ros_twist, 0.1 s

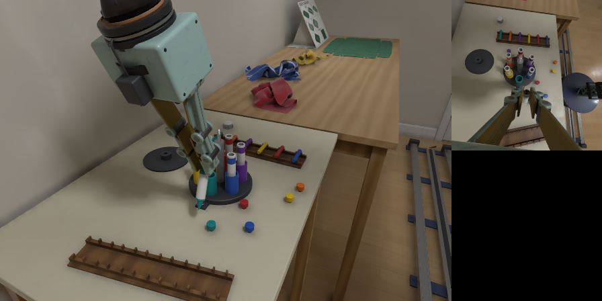R 739 56 132, -9 -34 -94, -99 10 6, 16. Camera 497 432 407, 40 -77 -50, -89 -45 -2

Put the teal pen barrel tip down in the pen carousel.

twist: {linear: {x: 0.039, y: -0.090, z: 0.057}, angular: {x: -0.92, y: -0.01, z: -0.15}}
gripper: {position: 0.008}
